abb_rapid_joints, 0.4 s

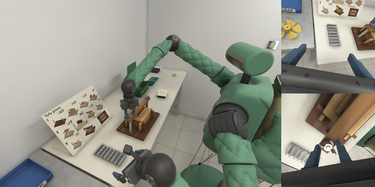R joints 121 -4 -111 95 -59 67 119, 602 304 170, 0 0 -100, -53 -85 0, 40. L joints -41 47 81 140 -88 84 3, 376 612 232, 73 -16 -66, -15 -99 8, 110. Torso joints 547. Base. Camera 139 871 753, 48 -72 -50, -83 -55 0
T_ROB_R: MoveAbsJ [120.6,-4.3,-111.1,94.8,-59.0,67.1,119.2], vmax, fine, tool0;
T_ROB_R: g_MoveTo 40.4;
T_ROB_L: MoveAbsJ [-40.8,47.3,81.0,139.5,-87.5,84.4,3.5], vmax, fine, tool0;
T_ROB_L: g_MoveTo 110.0;
Set_torso [546.8];
Set_base [0.0,0.0,0.0];

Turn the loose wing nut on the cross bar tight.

T_ROB_R: MoveAbsJ [124.8,-3.4,-108.7,94.9,-57.3,71.1,119.1], vmax, fine, tool0;
T_ROB_L: MoveAbsJ [-40.8,47.2,81.1,139.6,-87.5,84.4,3.5], vmax, fine, tool0;
Set_base [0.0,0.1,0.0];
